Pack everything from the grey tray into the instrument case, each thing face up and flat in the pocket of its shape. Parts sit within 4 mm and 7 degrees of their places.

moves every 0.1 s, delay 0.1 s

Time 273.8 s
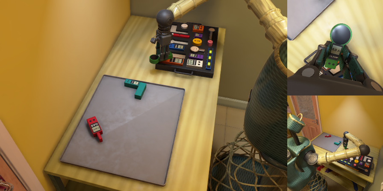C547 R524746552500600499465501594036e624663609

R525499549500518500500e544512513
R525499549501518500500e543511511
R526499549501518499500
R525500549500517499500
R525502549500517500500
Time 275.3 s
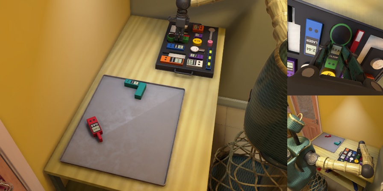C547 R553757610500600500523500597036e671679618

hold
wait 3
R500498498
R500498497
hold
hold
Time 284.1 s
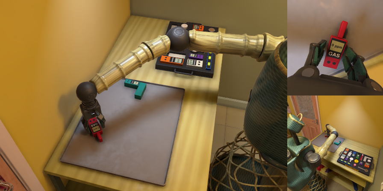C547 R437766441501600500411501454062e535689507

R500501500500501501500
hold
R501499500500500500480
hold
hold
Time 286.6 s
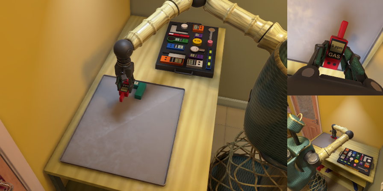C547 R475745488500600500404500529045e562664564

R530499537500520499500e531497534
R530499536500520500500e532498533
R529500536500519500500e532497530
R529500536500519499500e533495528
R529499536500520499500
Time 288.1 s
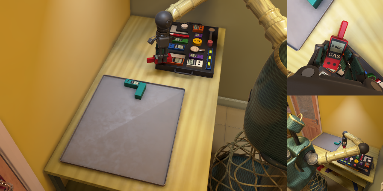C547 R522746547500600499483501599045e621661607

R529501535501520499500
R529503535500520499500
R527505534500517499500e539513511
R527507532500513499500
R523510527501508500500
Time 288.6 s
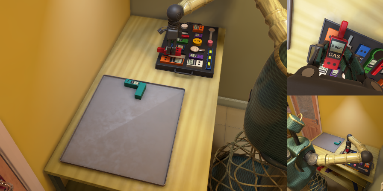C547 R538747567500600499518501598045e644665614

R518513522501504500500
R512514515
R506515508
R502513503
R501508501
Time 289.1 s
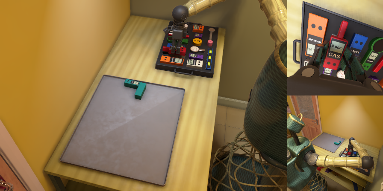C547 R545755576500600500523500597045e655671617

R500504500
R500501499
hold
hold
hold
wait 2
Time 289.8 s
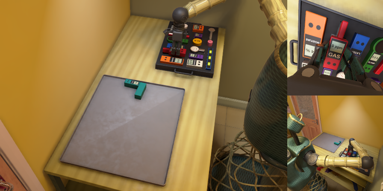C547 R545757576500600500523500597045e655671617

hold
R500498498
hold
R499499499
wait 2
R500501499
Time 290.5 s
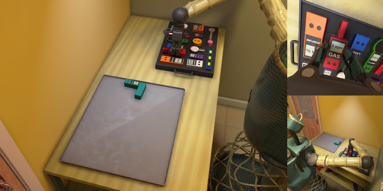C547 R545757576500600500523500597045e654671617

R500503499500501500500
R500504500
R500504500
R500504499
R500504499
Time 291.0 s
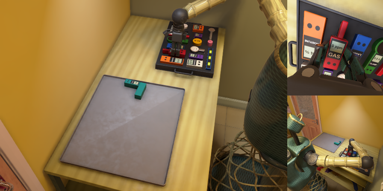C547 R545759576500600500524500597045e654672617

R500504499
R500504500
R500504500
R500504499
hold
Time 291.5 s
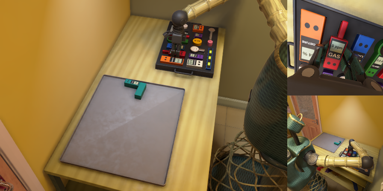C547 R545762576500600500524500597045e653672617

hold
hold
R500500500500500500510
R500500500500500500506
hold
R500500499
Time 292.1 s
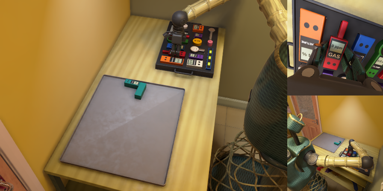C547 R545762576500600500524500597052e653673617

R500498499
R500495499
R500491499
R500486499
R497482495
R491480488e490494498
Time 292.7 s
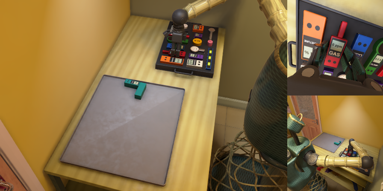C547 R545759576500600500524500597052e654672617

R486483480500497499500
R482489475500492499500
R480493472500488500500
R480494471500485500500
R481495472500482500500
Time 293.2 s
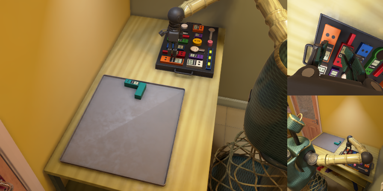C547 R537751565501600500514500599052e643667615

R480497472499481500500
R480499471499482500500
R480499471500482501500e470498491
R480499472500481501500
R480499472500481500500
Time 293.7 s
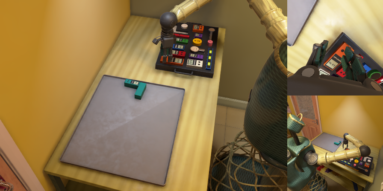C547 R527750550501600500480500598052e626663610

R480500472500482500500
R480499472500482500500
R480499472499482500500
R480500472499482501500
R480500472500481501500e472502486
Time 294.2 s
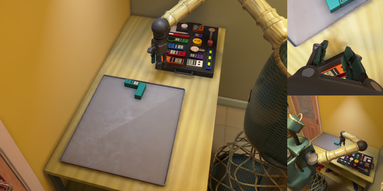C547 R516750535502600500448501585052e610661603

R480500471500481501500e471504485
R480501471500482500500
R480501472500482500500
R480501472500481500500
R481502473499482501500
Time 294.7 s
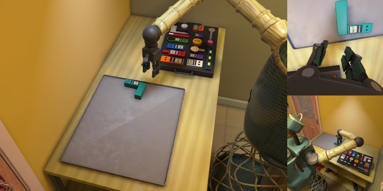C547 R505750519501600500421501562052e594662594

R482503473499482501500
R483504476500483501500
R484505478500487500500
R486506481500492500500
R489507484500496501500
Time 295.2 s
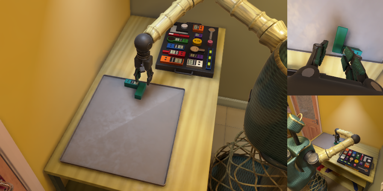C547 R495752506501600500406501534052e581663584

R492509488
R494509491
R497509495500500500500
R499507498
R500505500
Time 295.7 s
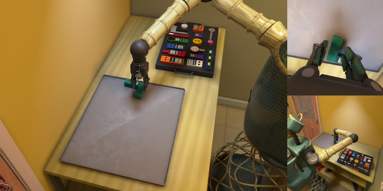C547 R491757500501600500405501531052e575666579

R500503500
hold
hold
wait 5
R500504500
R500508500e499507501
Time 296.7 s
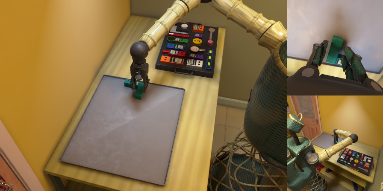C547 R491758500501600500405501531052e575666579

R500513500e498510501
R500515500
R500513500
R500511500
R500507500
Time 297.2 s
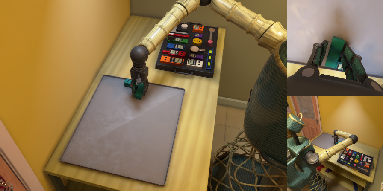C547 R491765500501600500405501531052e574670580

R500504500500500500480
hold
hold
hold
R500499499500500500493
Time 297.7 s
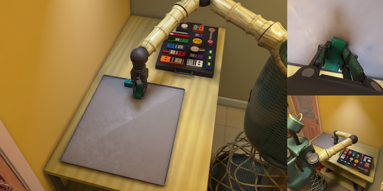C547 R491767500501600500405501531035e573672579

R500496499
R500492500
R500484500500500500504
R501477501
R503471506
